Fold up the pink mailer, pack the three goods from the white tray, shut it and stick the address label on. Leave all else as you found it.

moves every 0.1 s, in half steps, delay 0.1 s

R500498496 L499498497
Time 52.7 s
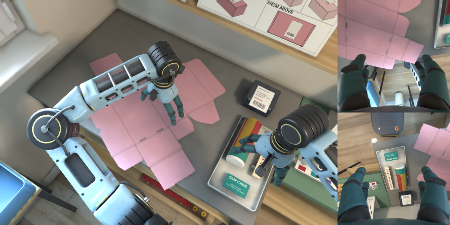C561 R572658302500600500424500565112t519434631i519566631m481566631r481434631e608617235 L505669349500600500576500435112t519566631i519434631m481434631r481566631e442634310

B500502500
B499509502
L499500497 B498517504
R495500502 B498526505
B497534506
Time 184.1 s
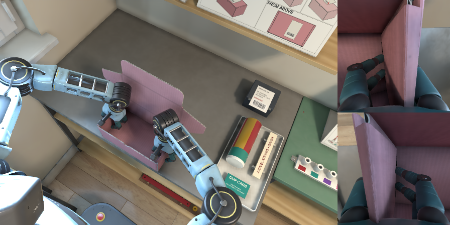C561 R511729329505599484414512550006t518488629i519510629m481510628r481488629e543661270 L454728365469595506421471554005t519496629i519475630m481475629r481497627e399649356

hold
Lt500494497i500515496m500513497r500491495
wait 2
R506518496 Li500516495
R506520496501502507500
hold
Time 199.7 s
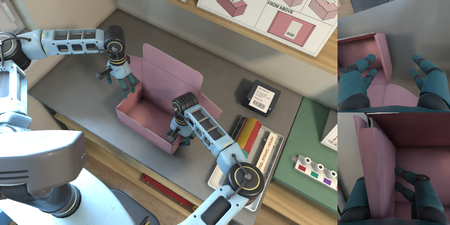C561 R525727345502599485416510553003t518488629i519507628m481507627r481488630e559661286 L464696387499600492431505572075t519546631i519454631m481454631r481545631e391642372

L467476525502546490500
L474482519501546492500
L475486518501546492500
L476486516501546492500
R499498497 L479486519501546492500
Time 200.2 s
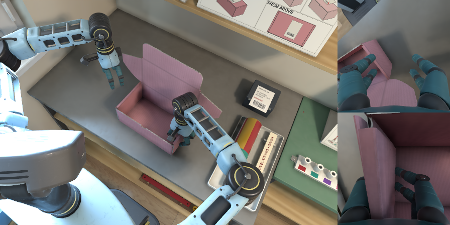C561 R525727345502599485416510553003t518488629i519507628m481507627r481488630e559661286 L457691393504600492459509591075t519546631i519454631m481454631r481545631e384643370

L485486524501544494500
L498488534502538494500
L526492555502524496500
L553496560
L574498525e579486519
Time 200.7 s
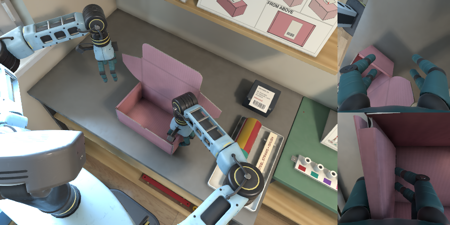C561 R525727345502599485416510553003t518488629i519507628m481507627r481488630e559661286 L455689400507599491487510599075t519546631i519454631m481454631r481545631e384644370

L578498486e564486513
L557498470e541490507
L530498476e521494502
hold
hold
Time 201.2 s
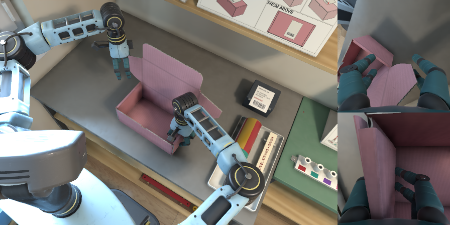C561 R525727345502599485416510553003t518488629i519507628m481507627r481488630e559661286 L468689401507599491488510599075t519546631i519454631m481454631r481545631e395642373

hold
Rt500518491r500531479
hold
hold
R502498496 L500498496
hold
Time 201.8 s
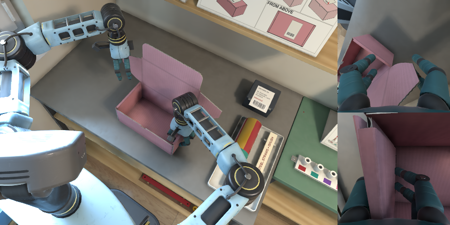C561 R525727345502599485416510553003t518488629i519507628m481507627r481488629e559661286 L468689401507599491488510599075t519546631i519454631m481454631r481545631e395641373

hold
R502498496
L499498497
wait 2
L489498480503506499500
L476500455506514496500
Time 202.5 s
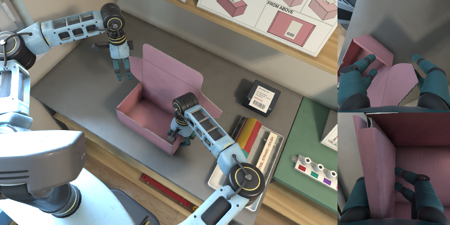C561 R525727345502599485416510553003t518488629i519507628m481507627r481488629e559661286 L468689401507599491488510599075t519546631i519454631m481454631r481545631e395641373

L463502434509524493500
L457504423512532492500
L462504422515538491500
L474506424515540491500
L489506425517542492500
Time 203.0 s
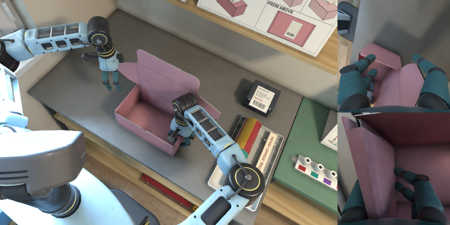C561 R525727345502599485416510553003t518487630i519506628m481508628r481489629e559661285 L461689388511599498508501600075t519546631i519454631m481454631r481548631e383643370

L502508429516542494500r500496500
L517508435516542494500r500495500
L531506444518542495500r500494500
L543504455519542495500
L554502467520540493500r500495501
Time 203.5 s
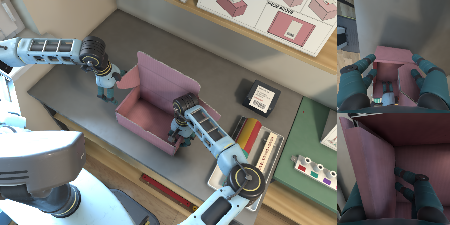C561 R526727345502599485416509553003t518487630i519506628m481508628r481489629e559661285 L464691375517598507536487592075t519546631i519454631m481454631r481547631e378645368

L563502479520534493500r500495501e546484515
L573502488521524492500
L580504502519514491500
L583506514518508488500r500499500
L578508527516504487500r500501500
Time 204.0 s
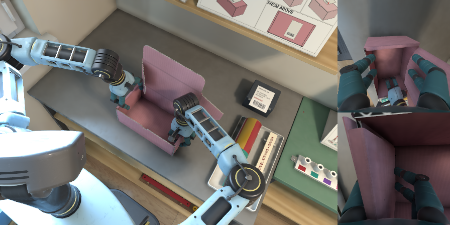C561 R526727345501599485416509554003t518487629i519506628m481507627r481488629e559661285 L478692373523596517552473581075t519546631i519454631m481454631r481541631e388642371

L568510538516502489500r500503500
L548508536512500492500r500504500
L527506523r500505500
L498498495501500498500r500505500
L468490462492500503500r500506499
